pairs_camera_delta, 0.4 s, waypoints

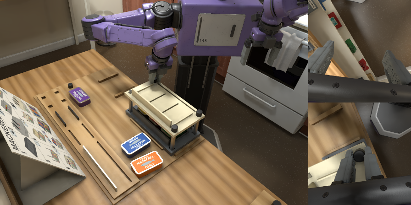R 3 -96 1031, -16 56 81, 90 -25 35, 21. L 384 -155 944, -4 74 67, 100 0 6, 94. Base. Camera 757, 4 -74 -67

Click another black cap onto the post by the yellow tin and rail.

R: position x=-1 y=-4 z=-4 rotation rx=+0.1 ry=+0.1 rz=-0.1 grip=-21 | L: position x=-1 y=+1 z=-2 rotation rx=+0.1 ry=+0.0 rz=-0.1 | base forward=+0 left=+0 turn_left=+0.0
